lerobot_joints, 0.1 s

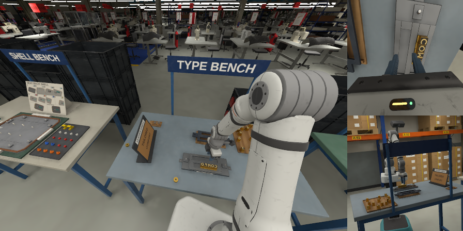R joints -18 25 131 0 23 82, 429 118 82, 0 0 -100, -90 -43 0, 32. Torso joints 594. Base. Head 23 42. Camera 0 182 753, 68 29 -67, 39 -92 0
{"j1.pos": -17.7, "j2.pos": 25.5, "j3.pos": 131.2, "j4.pos": 0.3, "j5.pos": 23.3, "j6.pos": 81.7, "grip.pos": 29, "t1.pos": 594.3, "forward.pos": 0.0, "left.pos": 0.0, "turn_left.pos": 0.0, "pan.pos": 22.9, "tilt.pos": 42.0}

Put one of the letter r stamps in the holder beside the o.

{"j1.pos": -11.4, "j2.pos": 29.1, "j3.pos": 123.4, "j4.pos": 0.3, "j5.pos": 27.5, "j6.pos": 63.2, "grip.pos": 29, "t1.pos": 594.3, "forward.pos": 0.1, "left.pos": 0.0, "turn_left.pos": 0.0, "pan.pos": 22.9, "tilt.pos": 42.0}
